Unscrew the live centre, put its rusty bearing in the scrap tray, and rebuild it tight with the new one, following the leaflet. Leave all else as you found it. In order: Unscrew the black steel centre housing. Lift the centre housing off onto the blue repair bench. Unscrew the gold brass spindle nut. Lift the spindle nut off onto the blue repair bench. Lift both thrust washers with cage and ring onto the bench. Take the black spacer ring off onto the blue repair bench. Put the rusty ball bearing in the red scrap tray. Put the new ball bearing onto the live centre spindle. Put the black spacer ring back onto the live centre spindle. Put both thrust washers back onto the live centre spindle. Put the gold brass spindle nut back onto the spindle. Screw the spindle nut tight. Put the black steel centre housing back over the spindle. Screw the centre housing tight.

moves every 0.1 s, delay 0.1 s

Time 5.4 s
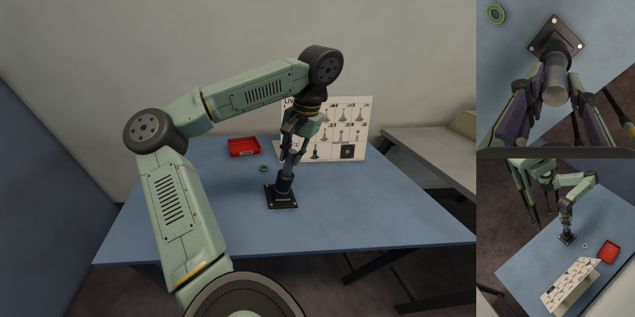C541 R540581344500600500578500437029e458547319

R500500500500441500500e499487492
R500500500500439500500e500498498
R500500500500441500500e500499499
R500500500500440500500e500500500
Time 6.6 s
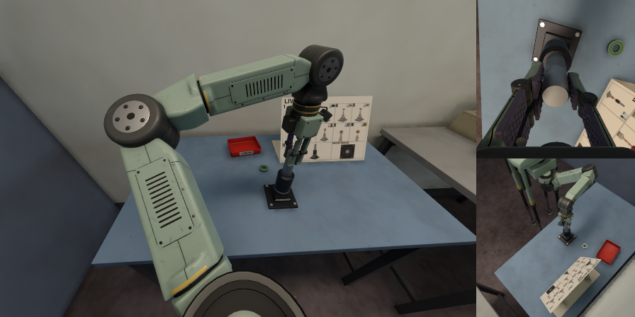C541 R540581344500600500460500592029e457540315

R500500500500439500500e500499499
R500500500500440500500e500502501
R500500500500441500500e499499499
R500500500500440500500e500498499
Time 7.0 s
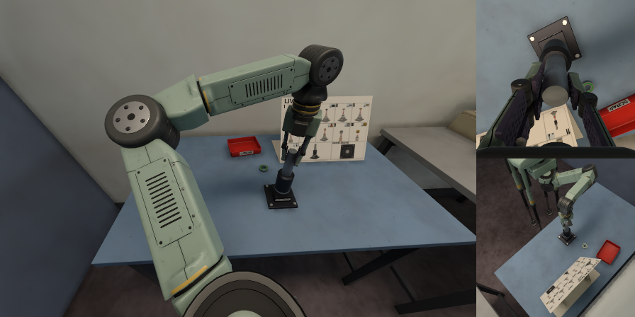C541 R540581344500600500404500527029e457540315

R500500499500441500500e500501500
R500500499500440500500e500501500
R500500499500440500500e500499499
R500500499500441500500e500499500
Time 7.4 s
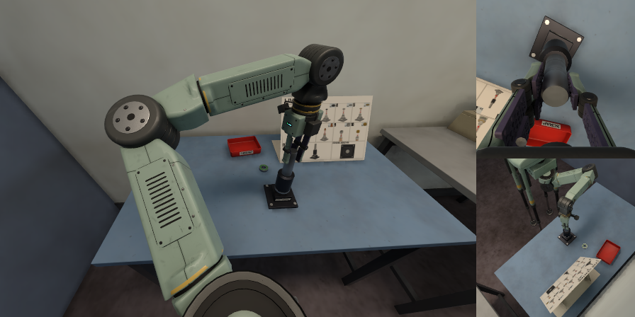C541 R540580344500600500418500442029e457540315

R500500500500440500500e500494497
R500500499500444500512
R500500499500465500500
R500500500500487500500
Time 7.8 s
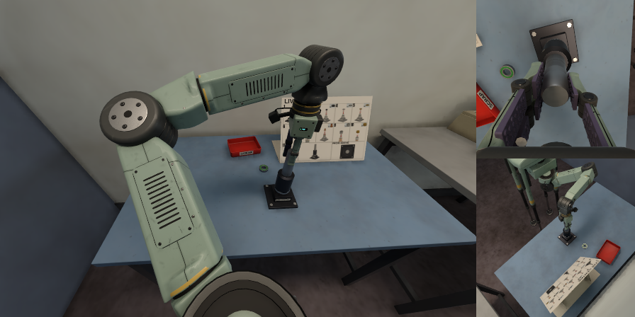C541 R540581344500600500490500400029e457537313

hold
hold
hold
R500501499500525500500e500514509
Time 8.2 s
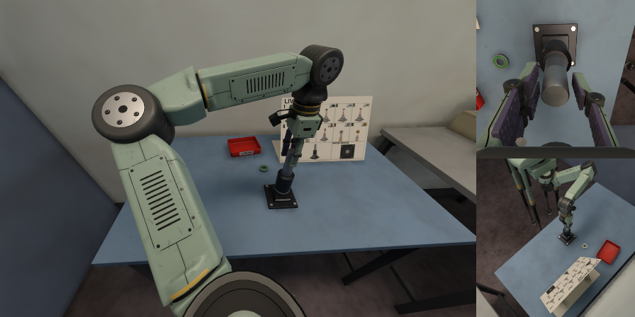C541 R540581344500600500502500400041e457535312

R500503500500550500500
R500504501500561500500
R500503500500560500500e502529517
R500503500500561500500e503522513
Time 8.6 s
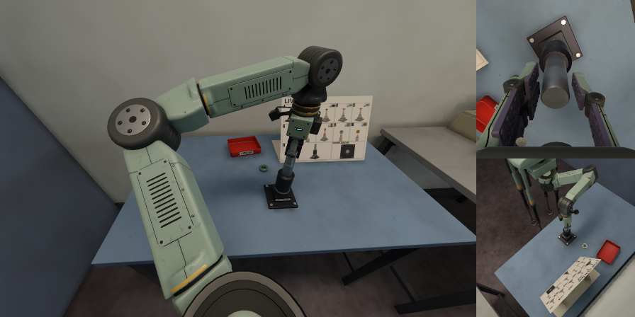C541 R540581344500600500448500415041e457543317

R500504500500561500500e502512507
R500503500501560500500e500502501
R500503500501562500500e500500500
R500503501500561500500e499500499
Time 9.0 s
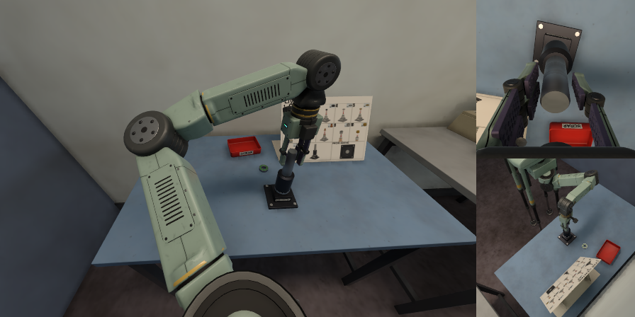C541 R540583344500600500401500488041e457549320

R500504500500562500500e500499499
R500503500500560500500e500503501
R500503500500561500500e499501500
R500503501500560500500e500504502
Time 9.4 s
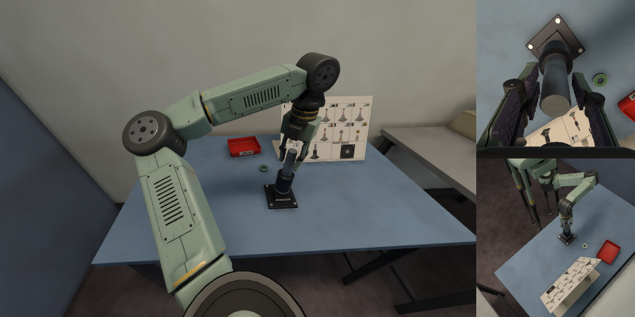C541 R540584344500600500429500570041e457550320

R500503500500561500500e500502501
R501504500500560500500e500501500
R500503500500561500500e500503501
R500503500500560500500e499500500
